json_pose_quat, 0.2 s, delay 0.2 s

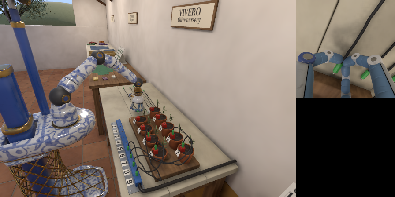R 573 68 19, 0 0 -100, 99 -12 0, 2, tips 0 -15 131, 1 2 131, -9 6 130. Base. Camera 143 -928 680, 41 79 -45, 89 -45 3
{"arm": {"position": [0.573, 0.068, 0.019], "rotation": [0.000, 0.748, 0.664, -0.003], "gripper": 0.002, "thumb": [0.000, -0.015, 0.131], "index": [0.001, 0.002, 0.131], "middle": [-0.009, 0.006, 0.130]}, "base": [0.000, 0.000, 0.000]}

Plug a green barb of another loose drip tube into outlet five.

{"arm": {"position": [0.517, 0.057, 0.078], "rotation": [0.002, 0.785, 0.619, -0.001], "gripper": 0.000, "thumb": [0.000, -0.004, 0.125], "index": [-0.012, -0.007, 0.119], "middle": [0.002, -0.001, 0.122]}}
